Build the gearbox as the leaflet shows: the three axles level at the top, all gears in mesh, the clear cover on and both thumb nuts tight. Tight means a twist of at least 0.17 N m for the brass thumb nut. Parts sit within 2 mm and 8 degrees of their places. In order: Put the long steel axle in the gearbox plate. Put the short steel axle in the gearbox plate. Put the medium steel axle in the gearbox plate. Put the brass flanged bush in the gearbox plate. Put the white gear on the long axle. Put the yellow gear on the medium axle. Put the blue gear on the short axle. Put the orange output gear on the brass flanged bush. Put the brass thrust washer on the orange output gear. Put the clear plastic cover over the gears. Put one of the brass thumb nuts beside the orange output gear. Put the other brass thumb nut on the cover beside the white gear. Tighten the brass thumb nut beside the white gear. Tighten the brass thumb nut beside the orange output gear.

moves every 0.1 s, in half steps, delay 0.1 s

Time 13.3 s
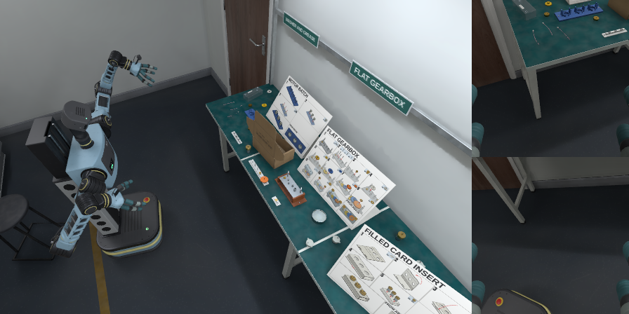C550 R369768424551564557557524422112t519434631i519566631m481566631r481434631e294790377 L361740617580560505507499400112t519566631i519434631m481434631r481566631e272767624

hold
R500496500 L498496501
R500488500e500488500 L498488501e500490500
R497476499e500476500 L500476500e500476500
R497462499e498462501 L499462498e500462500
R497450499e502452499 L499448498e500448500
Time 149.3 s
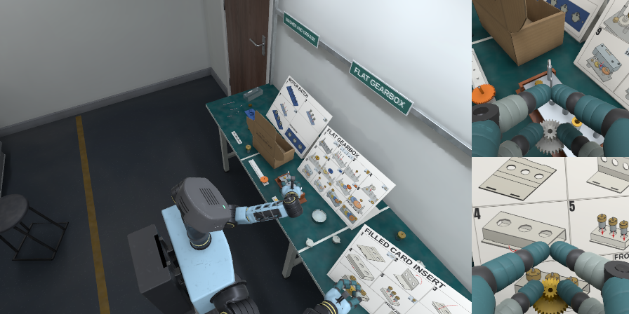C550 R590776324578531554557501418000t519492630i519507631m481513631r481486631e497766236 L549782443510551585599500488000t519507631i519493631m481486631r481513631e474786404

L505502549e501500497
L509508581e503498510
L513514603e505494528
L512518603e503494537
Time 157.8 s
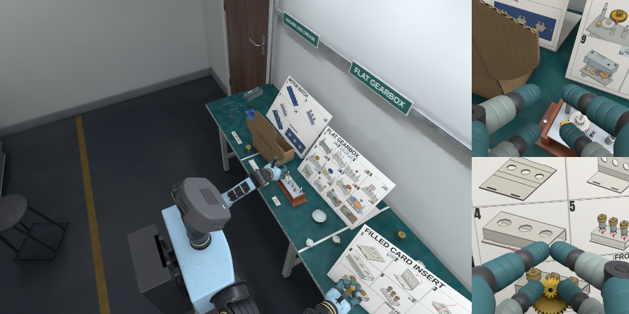C550 R590776324578531555557501418000t519492630i519507631m481513631r481486631e497766236 L537779466554556563576499435015t519516631i519484631m481484631r481516631e449792418

L422486493495586506500
L424486492497580505500
L431488494497566505500
L446492496499548503500
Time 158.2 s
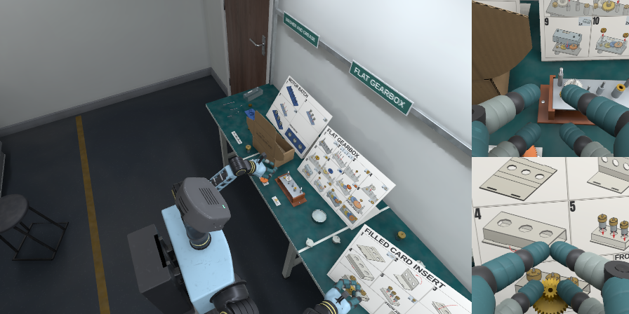C550 R590776324578531555557501418000t519492630i519507631m481513631r481486631e498766236 L526777464574559533541500409015t519516631i519484631m481484631r481516631e429790426

L466494498
hold
hold
hold
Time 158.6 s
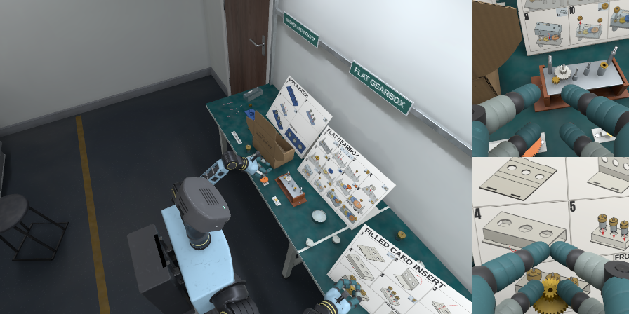C550 R590776324578531554557501418000t519492630i519507631m481513631r481486631e498766236 L521777464578560521526500403015t519516631i519484631m481484631r481516631e421787428

hold
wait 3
L499498496
hold
hold
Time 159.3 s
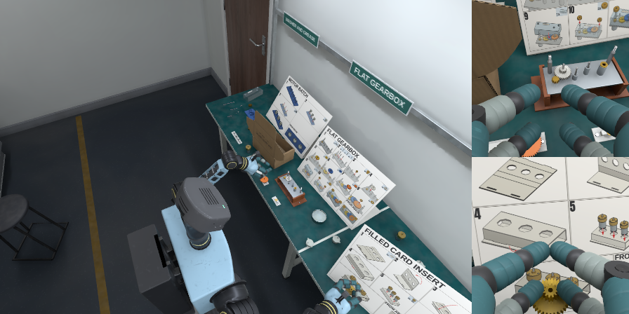C550 R590776324578531554557501418000t519492630i519507631m481513631r481486631e498766236 L521777463578560520526500403015t519516631i519484631m481484631r481516631e421787428

L497498499
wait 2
B500504500
B500514500
B500528500
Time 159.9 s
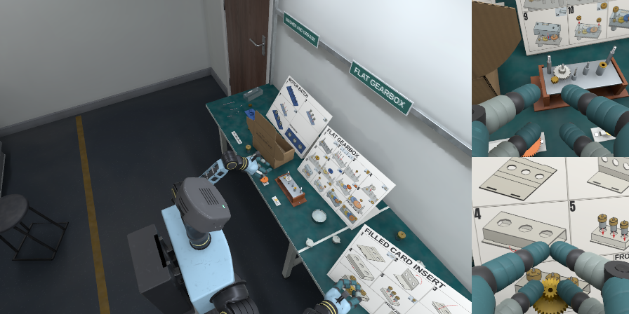C550 R590776324578531555557501418000t519492630i519507631m481513631r481486631e497766238 L521776464577560521526500403015t519516631i519484631m481484631r481516631e420787430

B500542500
B500553500
B500559500
B500559500
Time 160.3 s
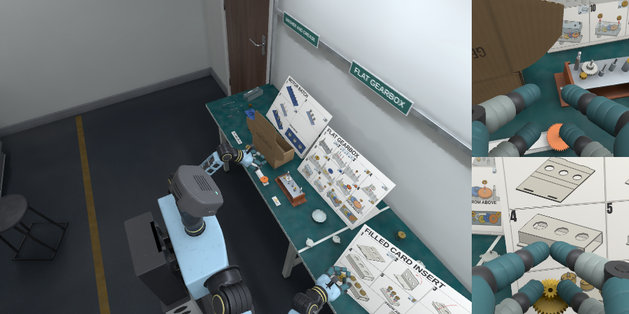C550 R581775342578531555557501418000t519492630i519507631m481513631r481486631e488766257 L513777481578560521526500403015t519516631i519484631m481484631r481516631e411787449

B500555500
B500547500
B500536500
B500522500
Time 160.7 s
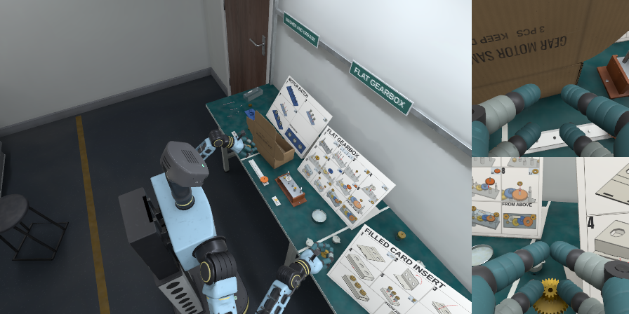C550 R573775361578531554557501418000t519492630i519507631m481513631r481486631e481766272 L504777500578560520526500403015t519516631i519484631m481484631r481516631e404787464

B502510500
B511508500
B522514500
B529520500
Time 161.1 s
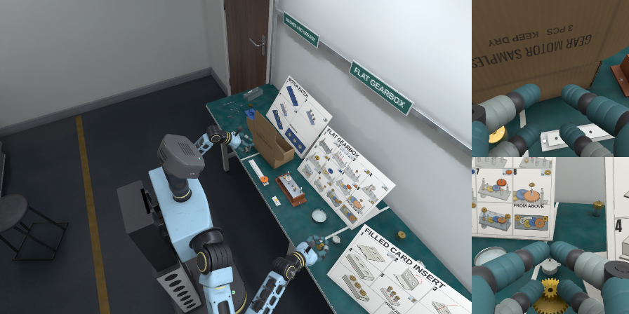C550 R571775366578531554557501418000t519492630i519507631m481513631r481486631e479766279 L502776505578559521526500403015t519516631i519484631m481484631r481516631e403787471

B526519500
B515511500
hold
hold
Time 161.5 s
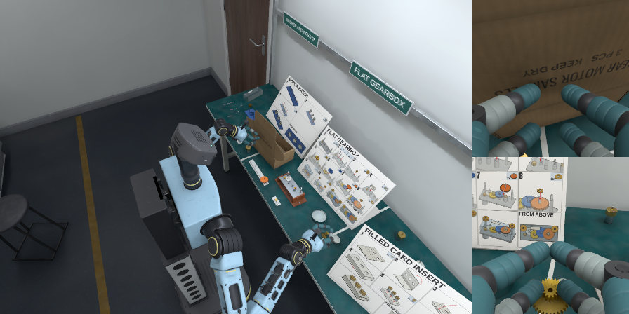C550 R579776380578532554557501418000t519492630i519507631m481513631r481486631e485766290 L510778519577560520526499403015t519516631i519484631m481484631r481516631e409787481

hold
hold
hold
hold
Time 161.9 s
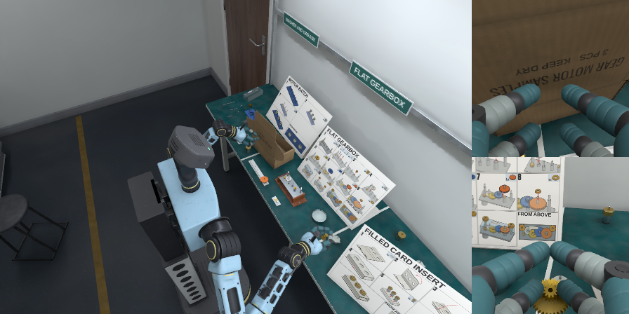C550 R578776377578531554557501418000t519492630i519507631m481513631r481486631e485766289 L509776516578560520526500403015t519516631i519484631m481484631r481516631e409787481

hold
hold
hold
hold
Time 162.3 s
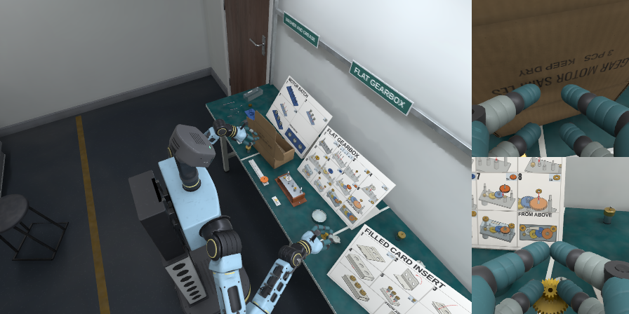C550 R577775377578531554557501418000t519492630i519507631m481513631r481486631e485766289 L509776516578560521526500403015t519516631i519484631m481484631r481516631e409787481

hold
hold
hold
Re495510506
Re483532520
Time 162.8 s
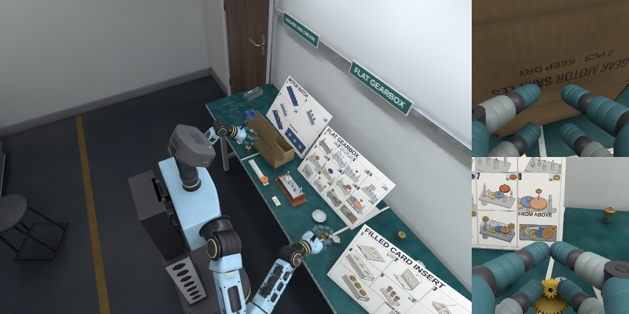C550 R578776377578531554557501418000t519492630i519507631m481513631r481486631e485766289 L509776517578560520526500403015t519516631i519484631m481484631r481516631e409787481

Re470554539
Re461570556
Re458576568
Re458576578
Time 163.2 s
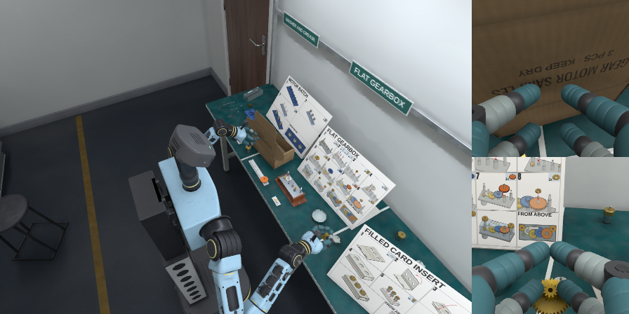C550 R578776377578531554557501418000t519492630i519507631m481513631r481486631e482772294 L509776517578560520526500403015t519516631i519484631m481484631r481516631e409787481

R485484505500490500500e471544547
R466464511500476500500e491496497
R449454533500456500500
R440456561500438500500
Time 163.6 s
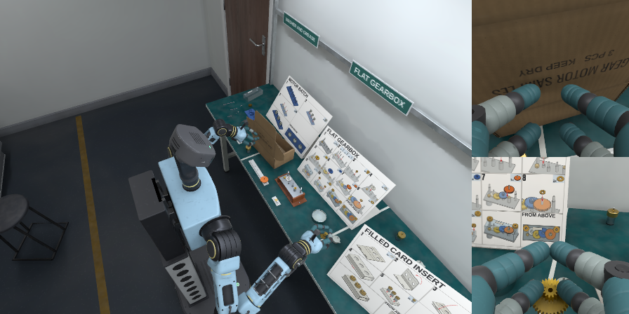C550 R576774378576531557560501420000t519492630i519507631m481513631r481486631e477780302 L509777517578560520526500403015t519516631i519484631m481484631r481516631e409787481

R444468587500424500500
R455486602500416500500
R472502603500414500500e634422481
R485512599500416500500e629474529
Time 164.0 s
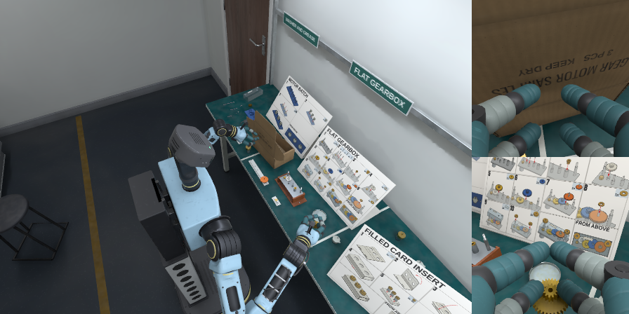C550 R567769390550532580585500447000t519492630i519507631m481513631r481486631e488767291 L509776516578560521526500403015t519516631i519484631m481484631r481516631e409787481

R497518595502416499500
R500522601502414499500
R504524606504410499500
R508528613502410499500
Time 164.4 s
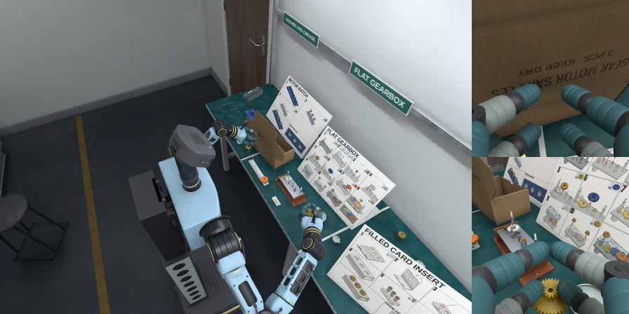C550 R565772406511532594599501488000t519492630i519507631m481513631r481486631e507767299 L509776516578560521526500403015t519516631i519484631m481484631r481516631e409788481

R518532618501410497500
R526536622499414498500
R529534612499424498500
R531528597499440498500
